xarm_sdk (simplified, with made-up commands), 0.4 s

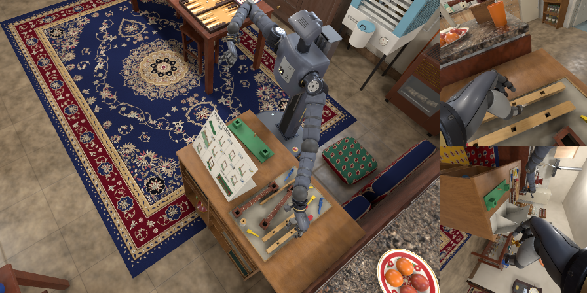R 437 -200 259, 79 21 -57, -26 97 0, 30, tips 15 16 124, 15 78 125, 6 43 74, -10 40 66, -21 39 60. L 514 816 78, 37 8 -93, 20 -98 0, 22, tips 15 -21 125, 15 -72 126, 6 -43 74, -10 -40 66, -22 -39 59. Base. Camera 1030 948 1499, -23 -44 -87, -91 41 4
right.set_servo_cartesian([437.3, -199.8, 259.0, -179.9, 55.0, -164.9])
right.set_gripper_position(267)
right.move_thumb(15.2, 15.7, 124.2)
right.move_index(15.5, 78.3, 125.1)
right.move_middle(5.9, 43.4, 74.0)
right.move_ring(-10.0, 39.9, 66.5)
right.move_little(-20.8, 39.1, 59.6)
left.set_servo_cartesian([514.2, 816.4, 78.5, -180.0, -21.9, 11.6])
left.set_gripper_position(192)
left.move_thumb(15.3, -20.9, 124.5)
left.move_index(15.0, -72.1, 125.5)
left.move_middle(6.3, -43.1, 74.0)
left.move_ring(-9.9, -40.2, 66.0)
left.move_little(-21.6, -39.4, 59.3)
base.move(0.0, 0.0, 0.0)

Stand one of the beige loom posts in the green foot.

right.set_servo_cartesian([437.3, -199.9, 258.9, -179.9, 55.0, -164.9])
right.set_gripper_position(272)
right.move_thumb(14.5, 14.9, 124.2)
right.move_index(15.5, 78.4, 125.1)
right.move_middle(5.8, 43.5, 74.0)
right.move_ring(-10.1, 40.0, 66.5)
right.move_little(-20.8, 39.4, 59.4)
left.set_servo_cartesian([514.7, 815.9, 62.0, -180.0, -21.9, 11.1])
left.set_gripper_position(190)
left.move_thumb(15.0, -21.3, 124.8)
left.move_index(14.8, -72.2, 125.5)
left.move_middle(6.2, -43.1, 74.1)
left.move_ring(-9.9, -40.4, 65.4)
left.move_little(-21.4, -39.5, 59.0)
base.move(0.1, 0.0, 0.0)
